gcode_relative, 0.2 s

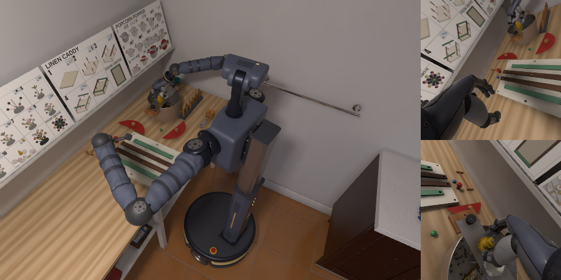R 650 -117 1017, 1 0 -100, 75 66 1, 34, tips 15 22 124, 24 71 125, 6 71 125, -10 40 66, -22 40 59. L 430 401 1123, 0 0 -100, -87 50 0, 41, tips 16 -19 124, 24 -75 125, 6 -75 125, -10 -41 66, -21 -39 60. Base. Camera -334 761 2090, 36 -56 -75, -79 -60 7

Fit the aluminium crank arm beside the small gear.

T1 G91 G1 X-2.4 Y-1.5 Z19.5 A0.0 B0.0 C1.0 S44.7
T1 M100 (thumb) -0.1 -6.4 0.0
T1 M100 (index) 0.1 6.1 0.0
T1 M100 (middle) 0.0 6.1 0.0
T2 G91 G1 X0.0 Y0.0 Z0.0 A0.0 B0.0 C0.0 S40.7
